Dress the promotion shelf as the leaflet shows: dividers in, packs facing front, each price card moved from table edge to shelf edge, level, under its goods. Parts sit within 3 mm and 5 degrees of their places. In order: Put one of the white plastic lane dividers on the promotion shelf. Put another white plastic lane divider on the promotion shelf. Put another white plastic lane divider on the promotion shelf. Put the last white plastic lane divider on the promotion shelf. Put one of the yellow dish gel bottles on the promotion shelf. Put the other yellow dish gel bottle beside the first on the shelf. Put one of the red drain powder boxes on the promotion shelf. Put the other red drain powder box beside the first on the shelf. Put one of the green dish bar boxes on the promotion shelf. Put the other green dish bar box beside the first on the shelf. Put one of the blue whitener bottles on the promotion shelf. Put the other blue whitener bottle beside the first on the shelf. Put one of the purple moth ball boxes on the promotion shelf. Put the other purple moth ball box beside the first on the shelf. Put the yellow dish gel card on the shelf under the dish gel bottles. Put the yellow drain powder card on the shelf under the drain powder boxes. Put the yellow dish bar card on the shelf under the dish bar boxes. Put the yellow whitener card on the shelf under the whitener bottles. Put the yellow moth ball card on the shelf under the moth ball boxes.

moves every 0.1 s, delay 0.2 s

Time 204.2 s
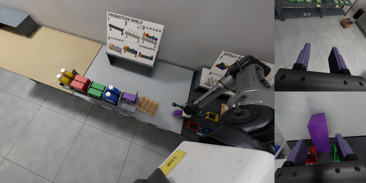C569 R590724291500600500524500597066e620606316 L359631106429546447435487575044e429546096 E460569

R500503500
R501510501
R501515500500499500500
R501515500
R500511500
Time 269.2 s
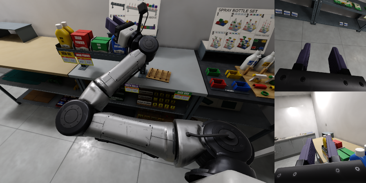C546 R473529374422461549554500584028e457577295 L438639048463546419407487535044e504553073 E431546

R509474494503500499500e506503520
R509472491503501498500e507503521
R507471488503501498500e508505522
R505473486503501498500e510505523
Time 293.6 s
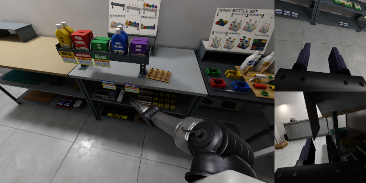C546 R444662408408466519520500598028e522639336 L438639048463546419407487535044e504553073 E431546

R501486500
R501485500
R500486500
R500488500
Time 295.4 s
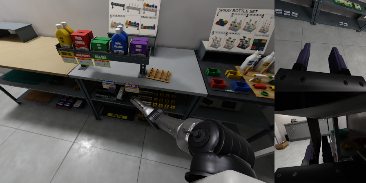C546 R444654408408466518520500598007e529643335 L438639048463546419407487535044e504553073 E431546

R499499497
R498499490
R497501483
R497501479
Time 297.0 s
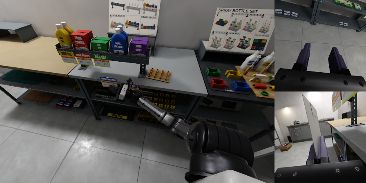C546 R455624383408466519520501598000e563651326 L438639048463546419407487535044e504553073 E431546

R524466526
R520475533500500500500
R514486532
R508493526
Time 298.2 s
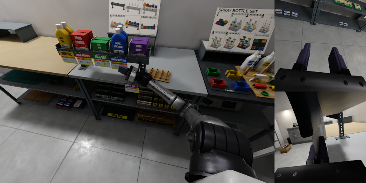C546 R470603401408466519520501598000e574635341 L438639048463546419407487535044e504553073 E431546

R501499506
R501500504
hold
hold
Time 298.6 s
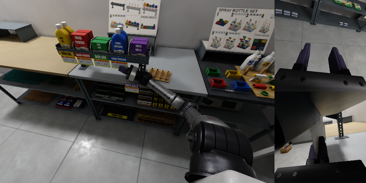C546 R471603403408466519520502598000e574635342 L438639048463546419407487535044e504553073 E431546

hold
hold
R500499501500500500500
hold
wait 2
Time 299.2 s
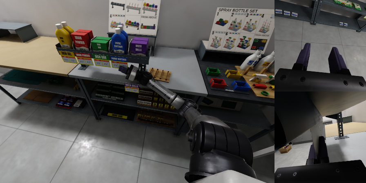C546 R471603403408466519520501598000e574634342 L438639048463546419407487535044e504553073 E431546

R500500500
hold
hold
hold
R500500500500500500528
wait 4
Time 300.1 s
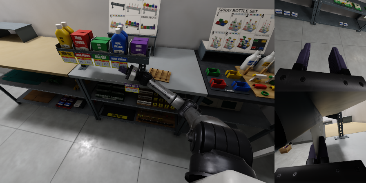C546 R471603403408466519520502598000e574635341 L438639048463546419407487535044e504553073 E431546

hold
hold
hold
R502500500
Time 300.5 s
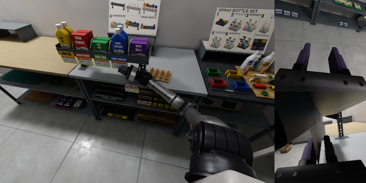C546 R471603402408466519520502598025e574635341 L438639048463546419407487535044e504553073 E431546

R508500500
R515500499
R521501497
R523500494
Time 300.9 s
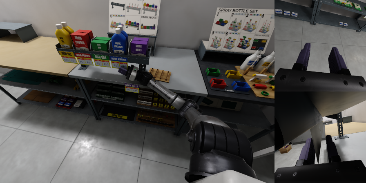C546 R472603403408466519520502598028e575635341 L438639048463546419407487535044e505553073 E431546

R525500493
R525500492
R524500490
R520501484
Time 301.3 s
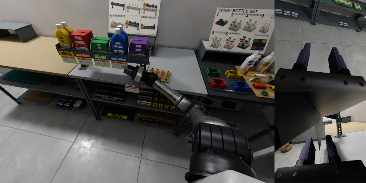C546 R480603401408466519520501598028e583635337 L438639048463546419407487535044e504553073 E431546

R509503473
R498508463
R492522461500500500500
R492536466500500499500
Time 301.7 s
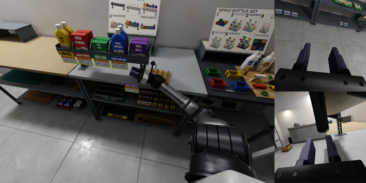C546 R489603393408467519520502598028e591636331 L438639048463546419407487535044e504553073 E431546

R494547477500500499500e491528468
R496552486500500498500e486527469
R496555494500500498500
R497556498500500498500
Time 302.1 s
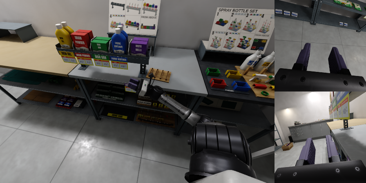C546 R487617380408467520520501598028e591645319 L438639048463546419407487535044e504553073 E431546

R498557500500499498500
R499556502500499498500
R500554506500500498500
R501548511500500498500
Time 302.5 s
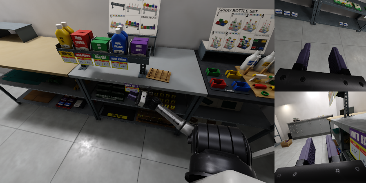C546 R485641378407470519520501598028e584654309 L438639048463546419407487535044e504553073 E431546

R503533520
R505518529
R507506535e486495523
R507501535e487493524
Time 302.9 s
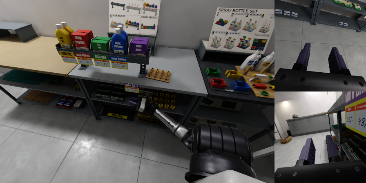C546 R486660382406471519520500598028e576657309 L438639048463546419407487535044e504553073 E431546

R506500529
R504500521
R502500511
hold
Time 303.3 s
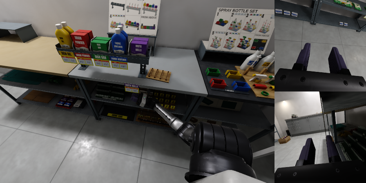C546 R489662396406472519520500598028e571654318 L438639048463546419407487535044e505553073 E431546

hold
hold
hold
R500494500500501499500
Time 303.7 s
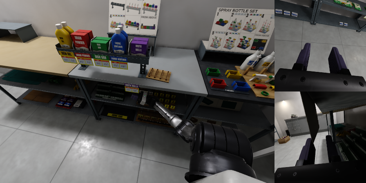C546 R489662399406472519520500598028e570653321 L438639048463546419407487535044e505553073 E431546

R500489500
R501486500
R500486500
R500487500
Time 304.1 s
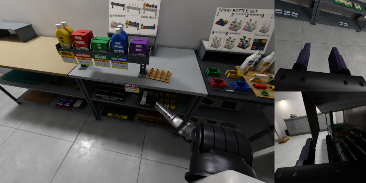C546 R489660399406473520521500598028e571653320 L438639048463546419407487535044e505553073 E431546

R500489500
hold
hold
hold
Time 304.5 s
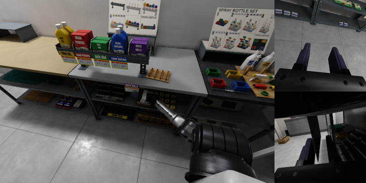C546 R489654399406473520521500598028e574652321 L438639048463546419407487535044e505553073 E431546

hold
R500500500500500500472
hold
hold
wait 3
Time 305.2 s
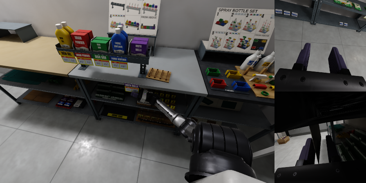C546 R489654399406473520521500598028e574651321 L438639048463546419407487535044e505553073 E431546

hold
hold
R499499495
R497498487
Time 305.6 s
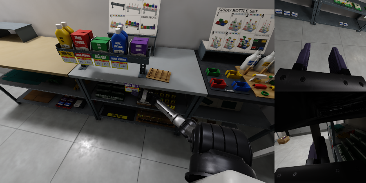C546 R489654399406473520520500598000e574651321 L438639048463546419407487535044e505553073 E431546

R496495474
R496489462
R498477459
R501464464e526497482
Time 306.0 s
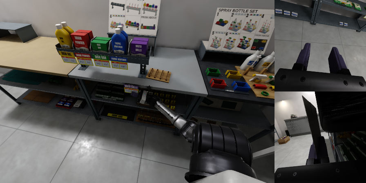C546 R488653393406473520521500598000e577653317 L438639048463546419407487535044e505553073 E431546

R505454474
R508450483
R510448491
R512447497
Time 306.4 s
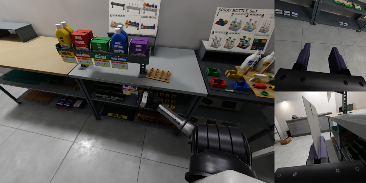C546 R488639378406473520521500598000e588651310 L438639048463546419407487535044e504553073 E431546

R513448506
R514451516
R514460526
R514471536
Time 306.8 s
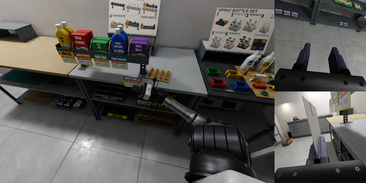C546 R493620376406473520521500598000e600640317 L438639048463546419407487535044e504553073 E431546

R511483536499500501500e495489519
R507492528e492496513
R504498517
R502500507
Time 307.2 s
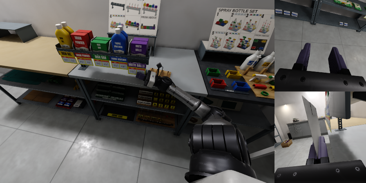C546 R499604390406473520520501598000e602631327 L438639048463546419407487535044e504553073 E431546

hold
hold
hold
R501500502
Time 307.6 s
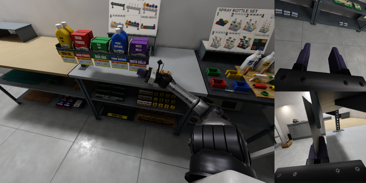C546 R500603395406473520520501598000e601630329 L438639048463546419407487535044e505553073 E431546

R501500505
R501500506
R501500506
R501500504499500500500
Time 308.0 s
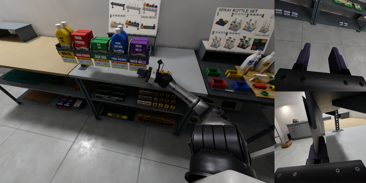C546 R500603396406473520520501598000e600630329 L438639048463546419407487535044e505553073 E431546

hold
hold
hold
hold
R501500502499500500528
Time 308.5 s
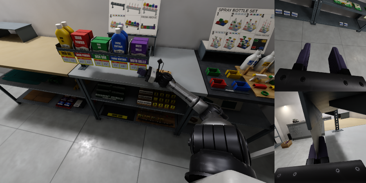C546 R501603397406473520520501598000e600630330 L438639048463546419407487535044e505553073 E431546

hold
hold
hold
hold
hold
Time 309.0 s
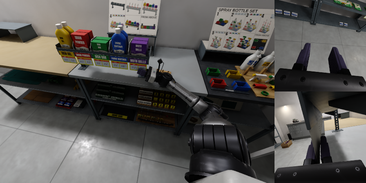C546 R501603397406473520520501598007e600630330 L438639048463546419407487535044e505553073 E431546

R501500499
R508500497
R516500496
R522500494
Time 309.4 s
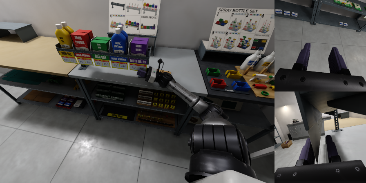C546 R501603397406473520520502598028e600630330 L438639048463546419407487535044e505553073 E431546

R526500493
R528500492
R527500490
R519500483
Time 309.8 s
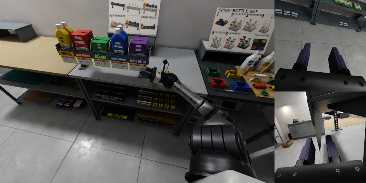C546 R508603395406473520520502598028e606629325 L438639048463546419407487535044e505553073 E431546

R509500473
R499500460
R492501451e511507470
R489501449
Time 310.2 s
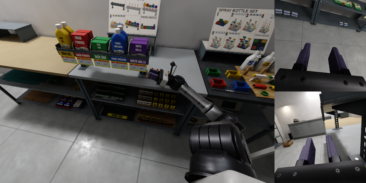C546 R518603388406473520520502598028e612629316 L438639048463546419407487535044e504553073 E431546

R490500452
R492500463
R495500476
R497500488
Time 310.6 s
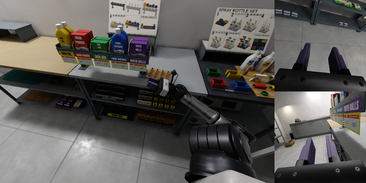C546 R514603367406473520520502598028e617631304 L438639048463546419407487535044e505553073 E431546

hold
hold
hold
hold
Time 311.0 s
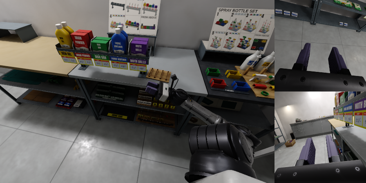C546 R513603360406473520520502598028e619631301 L438639048463546419407487535044e504553073 E431546

hold
hold
hold
hold
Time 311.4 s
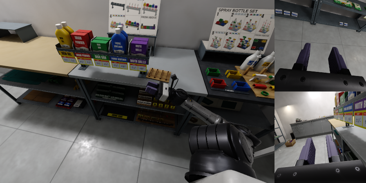C546 R513603360406473520520502598028e619631301 L438639048463546419407487535044e504553073 E431546

hold
hold
hold
hold
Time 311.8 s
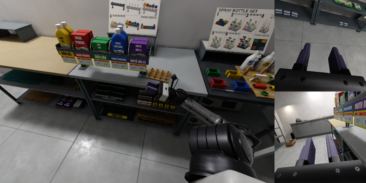C546 R513603360406473520520502598028e619631301 L438639048463546419407487535044e504553073 E431546

done
